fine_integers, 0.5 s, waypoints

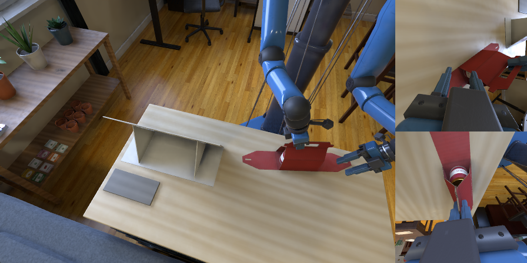R 479 151 138, -19 33 -93, -86 -51 -1, 7. L 453 326 105, 34 -52 -79, -15 -85 50, 45. Base. Camera 1037 71 847, -46 -33 -82, -55 83 -2
47920,15137,13848,-25245,14326,4918,667,45349,32593,10456,25469,-722,5004,4493,0,0,0

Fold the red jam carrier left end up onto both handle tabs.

47775,15116,12447,-25322,14389,4899,461,39610,32675,6821,26075,-11083,5206,9400,4,-6,-2
